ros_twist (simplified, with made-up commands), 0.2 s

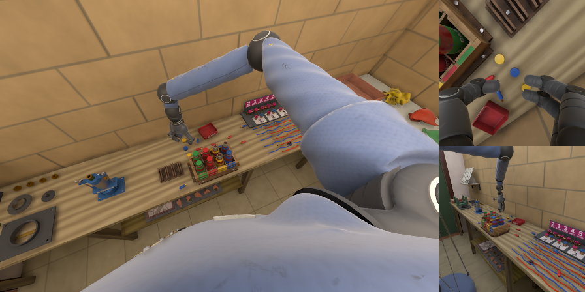R 728 55 929, -1 0 -100, 62 78 -1, 41, tips 0 -33 159, 15 31 160, -15 31 160. Base. Head -15 57. Camera 127 -21 1743, 52 -14 -84, -26 -97 0

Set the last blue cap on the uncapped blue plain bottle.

twist: {linear: {x: 0.035, y: 0.011, z: -0.130}, angular: {x: 0.03, y: 0.02, z: -0.06}}
gripper: {position: 0.041}
thumb: {thumb_x: 0.000, thumb_y: 0.000, thumb_z: 0.000}
index: {index_x: 0.000, index_y: 0.000, index_z: 0.000}
middle: {middle_x: 0.000, middle_y: 0.000, middle_z: 0.000}
cmd_vel: {linear: {x: 0.000, y: 0.000}, angular: {z: 0.00}}
head: {pan: 0.00, tilt: 0.00}
